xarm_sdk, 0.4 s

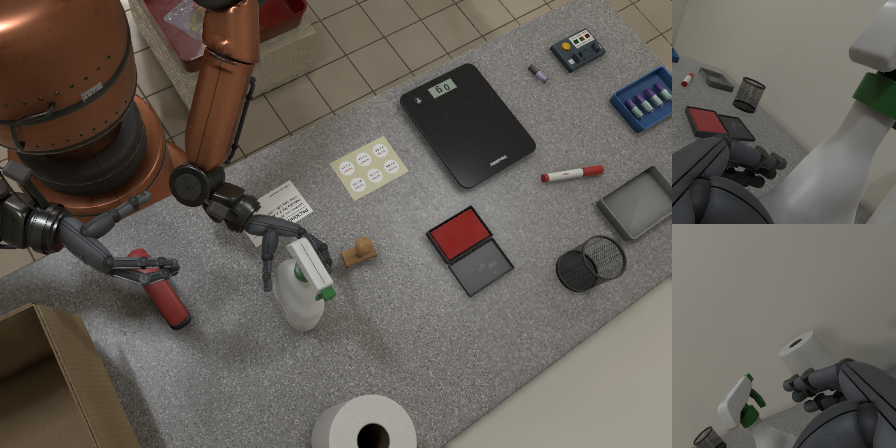R 586 27 269, 14 99 -7, 99 -14 0, 81, tips 13 -10 103, 18 89 104, 4 90 105, -11 90 102. L 700 181 121, 94 -22 -24, -23 -97 0, 81, tips 13 10 103, 18 -86 105, 3 -89 105, -10 -90 102. Camera 865 8 965, -23 30 -93, 53 83 14
right.set_servo_cartesian([586.2, 26.8, 268.5, -178.6, -86.0, 80.8])
right.set_gripper_position(850)
right.move_thumb(12.8, -10.4, 103.2)
right.move_index(17.7, 88.8, 104.3)
right.move_middle(3.6, 89.8, 105.0)
right.move_ring(-10.9, 89.8, 102.2)
left.set_servo_cartesian([699.9, 181.4, 121.2, 179.5, -76.0, -12.7])
left.set_gripper_position(850)
left.move_thumb(13.1, 9.9, 103.1)
left.move_index(17.8, -86.2, 105.2)
left.move_middle(3.3, -88.9, 105.3)
left.move_ring(-10.3, -89.9, 102.4)

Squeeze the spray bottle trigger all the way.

right.set_servo_cartesian([586.0, 27.1, 269.3, -179.4, -86.0, 81.6])
right.move_thumb(12.4, -10.4, 103.4)
right.move_index(17.8, 89.0, 104.5)
right.move_middle(3.7, 90.1, 105.8)
right.move_ring(-10.8, 90.2, 102.2)
left.set_servo_cartesian([629.8, 198.2, 159.3, 179.3, -76.0, -12.5])
left.move_thumb(13.1, 10.8, 102.8)
left.move_index(17.8, -89.1, 103.9)
left.move_middle(3.4, -89.5, 105.2)
left.move_ring(-10.2, -90.1, 102.5)
